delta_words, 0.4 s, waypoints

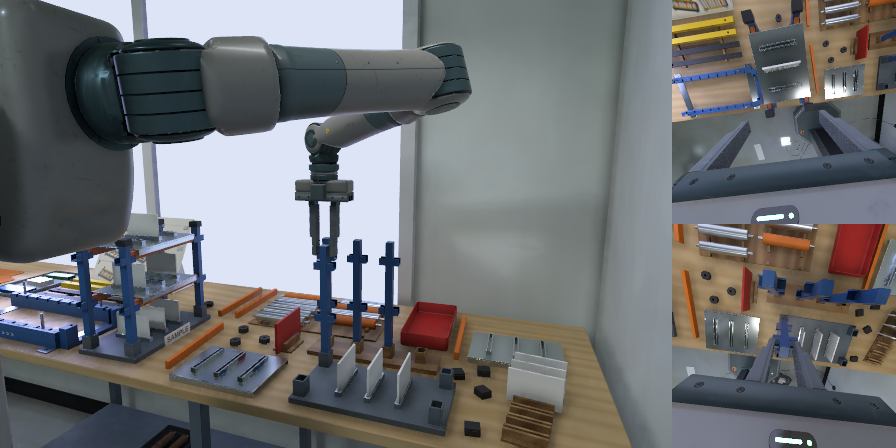R -27 238 1043, 0 100 -1, 93 0 -36, 33. L -595 32 1161, 0 100 0, 94 0 -35, 128. Base. Camera 1342, 0 17 99, 100 0 0

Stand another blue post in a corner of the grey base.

R up 55 away 29 L right 0 B500500500
